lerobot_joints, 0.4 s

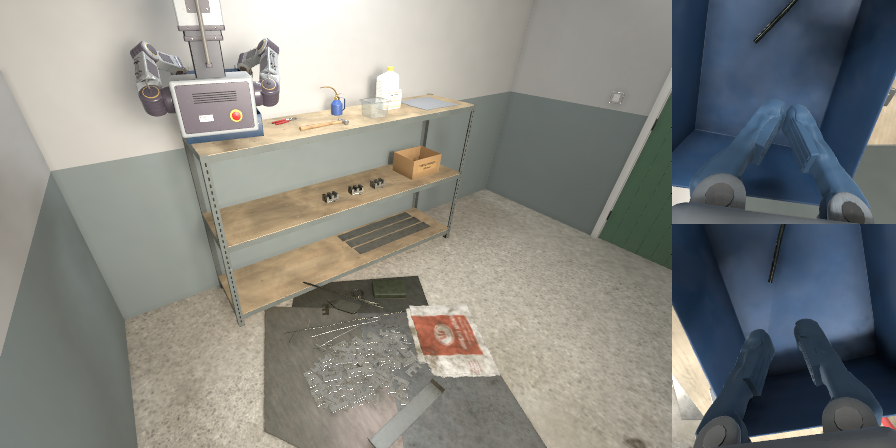R joints 128 16 37 78 32 -51 -102, 482 -127 1353, 1 31 -95, 100 -3 0, 16. L joints 127 7 36 74 23 -52 -93, 484 70 1356, 0 -32 -95, -100 1 0, 0. Torso joints 817. Base. Camera -1477 31 1770, 79 -29 -53, -35 -94 -1
{"right_j1.pos": 128.1, "right_j2.pos": 15.7, "right_j3.pos": 36.7, "right_j4.pos": 77.9, "right_j5.pos": 31.7, "right_j6.pos": -50.7, "right_j7.pos": -101.7, "right_grip.pos": 22, "left_j1.pos": 127.4, "left_j2.pos": 7.1, "left_j3.pos": 35.7, "left_j4.pos": 74.3, "left_j5.pos": 22.7, "left_j6.pos": -52.5, "left_j7.pos": -92.6, "left_grip.pos": 0, "t1.pos": 816.6, "forward.pos": 0.0, "left.pos": 0.0, "turn_left.pos": 0.0}

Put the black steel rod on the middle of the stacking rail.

{"right_j1.pos": 121.4, "right_j2.pos": -1.0, "right_j3.pos": 37.4, "right_j4.pos": 67.9, "right_j5.pos": 38.4, "right_j6.pos": -48.8, "right_j7.pos": -87.3, "right_grip.pos": 28, "left_j1.pos": 127.4, "left_j2.pos": 7.1, "left_j3.pos": 35.7, "left_j4.pos": 74.3, "left_j5.pos": 22.7, "left_j6.pos": -52.5, "left_j7.pos": -92.7, "left_grip.pos": 0, "t1.pos": 816.6, "forward.pos": 0.2, "left.pos": 0.3, "turn_left.pos": 0.0}
